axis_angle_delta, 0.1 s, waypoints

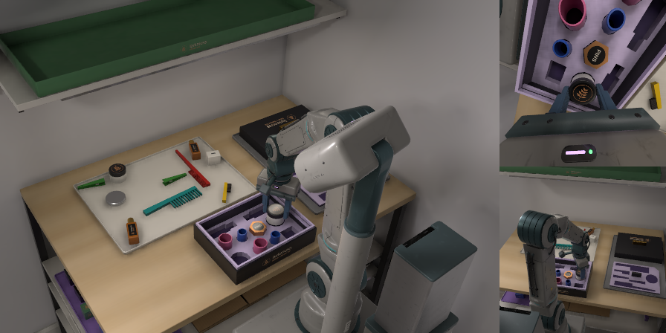R 360 -72 56, 0 0 -100, 87 49 0, 49. Base. Camera -473 721 1145, 60 -49 -63, -61 -79 4

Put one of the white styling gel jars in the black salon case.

position: 0.0 -0.1 -1.5; rotation: 0.36 -0.93 0.00 0.6; gripper: 4.0
base: 0.0 0.0 0.0
